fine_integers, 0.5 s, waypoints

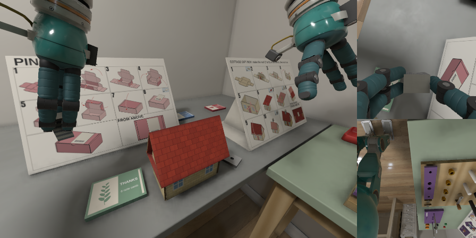R 248 -374 998, -49 0 -87, 1 -100 -1, 126, tips 0 -102 126, 12 102 129, -12 102 129. L 455 59 963, 1 35 -94, 97 23 10, 27, tips 0 22 145, 12 -22 147, -12 -22 147. Base. Head -27 25. Camera 190 -42 1048, 81 -41 -42, -45 -89 0
24839,-37445,99816,-30333,-156,7986,12610,0,-10216,12588,1152,10217,12861,-1151,10211,12866,45450,5869,96298,-17791,-22940,-4249,2708,0,2230,14491,1152,-2176,14665,-1152,-2200,14670,0,0,0,-4716,4375

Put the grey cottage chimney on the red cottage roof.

24817,-37462,99836,-30332,-154,7971,12610,0,-10253,12558,1152,10212,12868,-1151,10219,12856,37623,-11882,100074,-20329,-21072,-4564,1227,0,966,14094,1152,-1084,14359,-1151,-1213,14411,1,14,1,-4701,4374
